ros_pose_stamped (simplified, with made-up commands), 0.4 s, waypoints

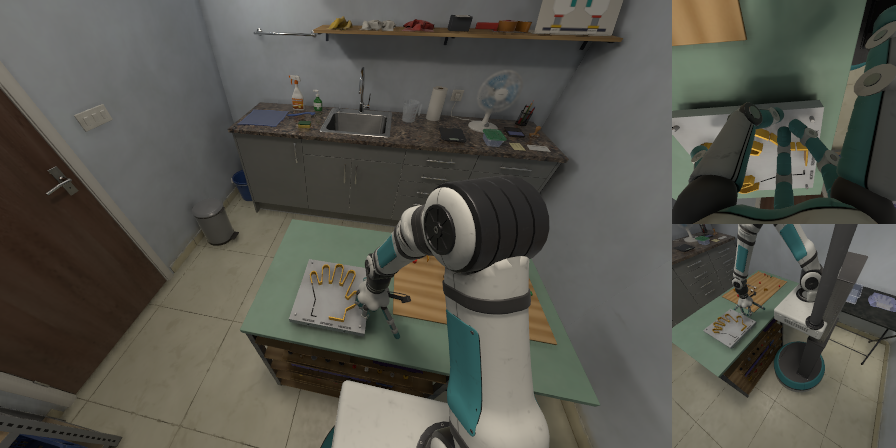R 435 167 914, -2 2 -100, -53 85 2, 13, tips 0 -14 147, 113 -37 129, 8 12 147, -9 12 146, -109 -35 132. Base. Head 11 44. Camera 22 204 1713, 70 14 -70, 20 -98 0
pose: {position: {x: 0.4353, y: 0.1673, z: 0.9140}, orientation: {x: 0.277, y: -0.961, z: -0.011, w: 0.005}}
gripper: {position: 0.0126}
thumb: {thumb_x: 0.0000, thumb_y: -0.0140, thumb_z: 0.1465}
index: {index_x: 0.1128, index_y: -0.0367, index_z: 0.1291}
middle: {middle_x: 0.0082, middle_y: 0.0117, middle_z: 0.1470}
ring: {ring_x: -0.0085, ring_y: 0.0118, ring_z: 0.1464}
little: {little_x: -0.1094, little_y: -0.0353, little_z: 0.1324}
base: {forward: 0.0000, left: 0.0000, turn_left: 0.000}
head: {pan: 0.198, tilt: 0.771}

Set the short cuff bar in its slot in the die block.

pose: {position: {x: 0.4591, y: 0.0948, z: 0.9142}, orientation: {x: -0.039, y: -0.999, z: -0.010, w: 0.002}}
thumb: {thumb_x: 0.0000, thumb_y: -0.0133, thumb_z: 0.1465}
index: {index_x: 0.1129, index_y: -0.0368, index_z: 0.1294}
middle: {middle_x: 0.0081, middle_y: 0.0117, middle_z: 0.1470}
ring: {ring_x: -0.0083, ring_y: 0.0117, ring_z: 0.1471}
little: {little_x: -0.1114, little_y: -0.0362, little_z: 0.1304}
base: {forward: -0.0001, left: 0.0000, turn_left: 0.000}
